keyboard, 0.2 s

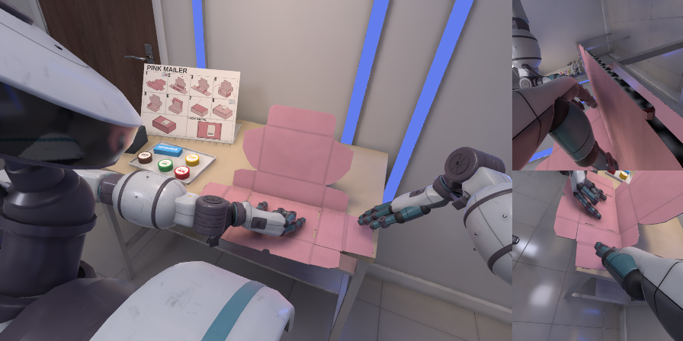R 428 596 537, 17 96 -22, -72 27 63, 35, tips 73 128 91, 37 178 119, 6 189 126. L 106 624 663, 47 33 82, -87 0 50, 74, tips 25 7 152, 27 -120 156, 8 -55 93. Base. Camera 1445, 2 58 82, 100 -4 0

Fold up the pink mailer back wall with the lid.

R> a12 f19 s42 i6 j6 x1 L> a11 r7 w5 k8 q2 j3 z4 thumb -2 3 0 index -3 -4 -1
